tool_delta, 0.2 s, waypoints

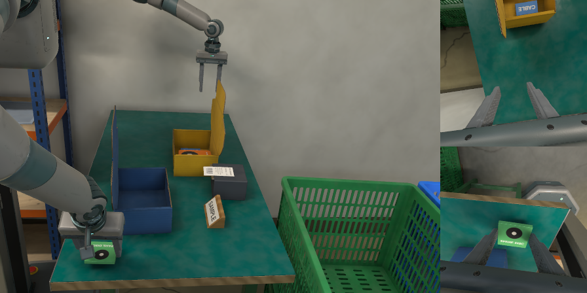R -235 657 735, -3 89 45, -100 0 -7, 71. L -5 489 1617, 0 100 0, -99 0 -13, 60. Base. Camera 695, 4 43 90, 100 -9 0

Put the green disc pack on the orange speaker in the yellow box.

R480455457499500500497 L501500500501500500500 B500500500
